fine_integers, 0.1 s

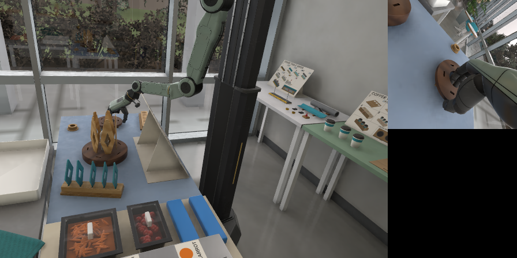R 371 -440 790, -8 -23 -97, 94 -34 0, 45, tips 19 21 149, 31 84 150, 8 88 150, -13 48 80. Base. Camera 815 974 1486, -52 -73 -44, -84 53 11
37130,-44045,79009,24474,17136,-2973,4536,1933,2137,14901,3082,8376,15018,817,8788,14986,-1328,4846,7964,0,0,0

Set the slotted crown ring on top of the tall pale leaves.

37115,-44042,78992,24477,17135,-2972,2765,2033,3837,14601,2982,7876,14918,817,7988,14786,-1328,4846,7665,-12,1,3
